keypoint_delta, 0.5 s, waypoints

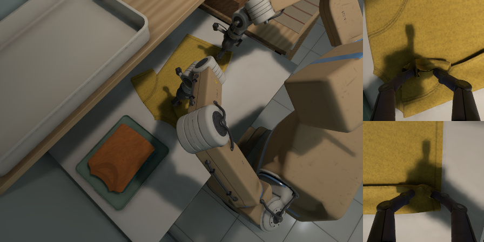R 127 800 616, -22 97 13, 54 1 84, 35, tips 0 -26 146, 0 25 147. L -43 802 396, -21 97 13, 84 11 52, 40, tips 0 28 146, 0 -28 147. Base. Camera 826, -6 93 35, 100 6 0

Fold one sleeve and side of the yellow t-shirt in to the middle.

R488505510469488514474489522t500500500i500501501 L493503528465492516475486519t500500500i500500500 B500500500
